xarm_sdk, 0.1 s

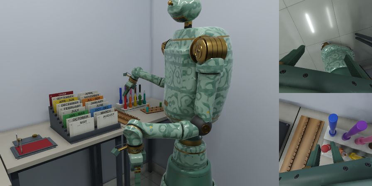R 298 -596 933, 44 -24 -86, -49 -87 0, 28. L 355 248 775, 0 0 -100, 0 -100 0, 110. Base. Camera 474 1032 1321, -17 -96 -23, -98 18 -1
right.set_servo_cartesian([297.7, -596.1, 933.1, -179.8, -30.3, -29.3])
right.set_gripper_position(217)
left.set_servo_cartesian([354.9, 247.5, 774.8, 180.0, 0.0, 0.0])
left.set_gripper_position(850)
base.move(0.0, 0.0, 0.0)

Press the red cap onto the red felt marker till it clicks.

right.set_servo_cartesian([297.9, -596.2, 933.7, -179.9, -30.1, -29.3])
base.move(-0.1, 0.0, 0.0)
